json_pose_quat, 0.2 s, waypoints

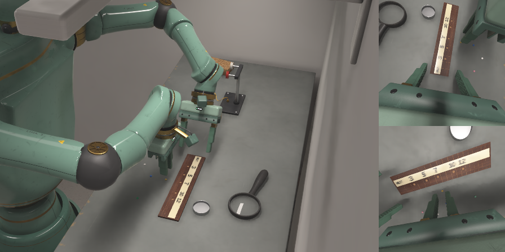R 434 68 46, 0 0 -100, -9 -100 0, 18. L 484 177 49, -1 -52 -85, -100 3 -1, 70. Camera 760 -794 883, -23 76 -60, 96 29 0
{"right": {"position": [0.434, 0.068, 0.046], "rotation": [0.000, 0.999, -0.043, 0.000], "gripper": 0.018}, "left": {"position": [0.484, 0.177, 0.049], "rotation": [0.191, 0.669, -0.692, 0.193], "gripper": 0.070}}

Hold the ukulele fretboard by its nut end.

{"right": {"position": [0.434, 0.068, 0.040], "rotation": [-0.001, 0.999, -0.044, 0.003]}, "left": {"position": [0.485, 0.176, 0.045], "rotation": [0.190, 0.679, -0.681, 0.197]}}
